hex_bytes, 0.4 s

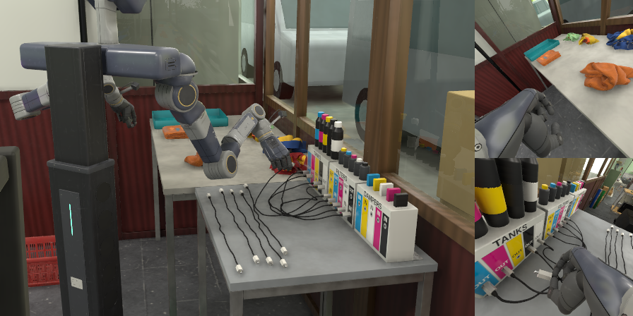R 181 600 1930, 30 92 24, 42 10 -90, 0, tips 16 38 106, 19 52 107, 6 45 63, -10 43 56, -22 42 51. L -422 498 2178, 26 97 -1, -7 0 -100, 7, tips 18 -31 106, 18 -63 108, 7 -44 74, -10 -40 66, -21 -40 59. Base. Camera 692, 0 28 96, 100 0 0

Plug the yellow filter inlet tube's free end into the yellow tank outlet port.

91D8BBA7C6D183FBD2FE9800800800800800800800800800800800800800800800800800800800800800ED7800800800800800800800800800800800800800800800800800800
